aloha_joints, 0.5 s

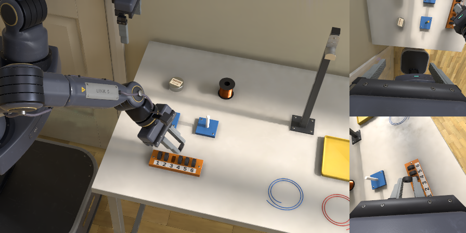R joints -6 47 17 97 -91 35 -76, 608 -65 67, 60 3 -80, -24 -95 -21, 24. L joints -19 14 4 89 -19 85 26, 420 150 282, 0 0 -100, 0 -100 0, 110. Torso joints 463. Camera 781 -871 1268, -14 59 -79, 97 24 1
[-0.337, 0.250, 0.071, 1.553, -0.339, 1.489, 0.459, 1.00, -0.103, 0.828, 0.293, 1.686, -1.581, 0.605, -1.330, 0.21, 0.463]

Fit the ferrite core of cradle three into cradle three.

[-0.337, 0.250, 0.070, 1.553, -0.339, 1.488, 0.459, 1.00, -0.134, 0.829, 0.208, 1.851, -2.045, 0.621, -1.151, 0.00, 0.463]
